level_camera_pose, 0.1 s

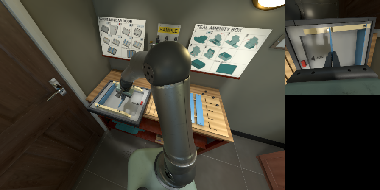R -144 557 451, -26 96 8, -91 -28 30, 3. Base. Camera 697, 0 75 66, 100 0 0
R464639363474596508409472530003 B500500500

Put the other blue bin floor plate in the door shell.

R458645363472596509409471530000
